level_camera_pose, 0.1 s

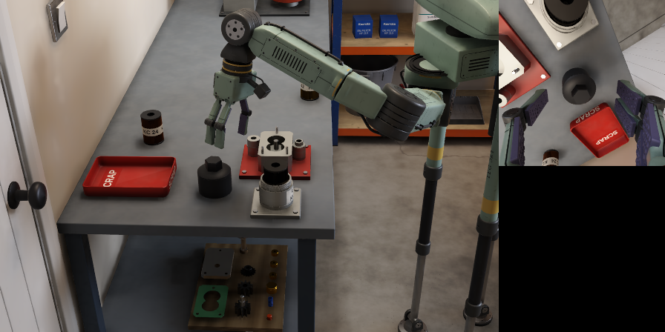R -73 764 1381, -16 98 -11, -57 -18 -80, 90. Base. Camera 916, -2 52 85, 100 4 0
R482691595484598489443482420090 B500500500

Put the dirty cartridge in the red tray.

R488690593476595483421470447090
